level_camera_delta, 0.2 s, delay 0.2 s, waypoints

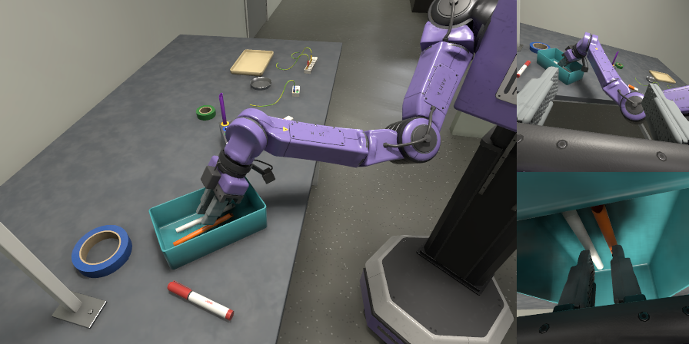R -141 529 430, -51 82 -26, 46 0 -89, 22. L 395 243 260, -85 7 52, 51 -15 85, 94. Camera 566, -4 69 72, 100 6 0

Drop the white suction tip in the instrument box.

R500470500 L500500500
